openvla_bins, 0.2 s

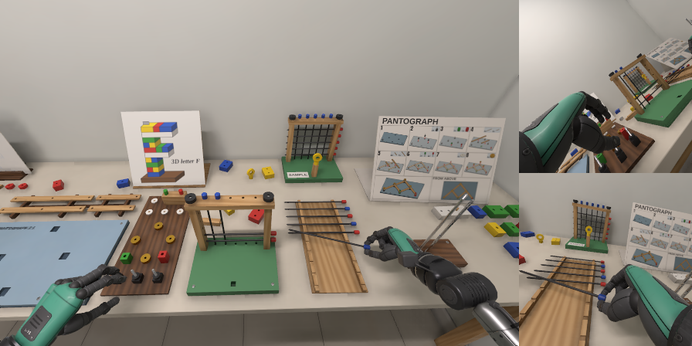R 297 202 593, -41 44 80, 29 -77 57, 1, tips 15 36 124, 16 58 125, 7 45 63, -10 43 56, -22 42 51. L -305 242 460, 34 8 94, -31 95 4, 36, tips 19 -16 126, 21 -67 126, 4 -67 125, -9 -33 68, -20 -33 62. Base. Head 0 35. Camera 1354, 0 -77 -64

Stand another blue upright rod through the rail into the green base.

128 105 114 129 126 124 0 128 128 128 128 128 128 128 128 128 128 128 128 128 128 128 128 128 128 128 128 128 95 128 128 128 128 128 128 128 128 128 128 128 128 128 128 128 128 128 128 128 128
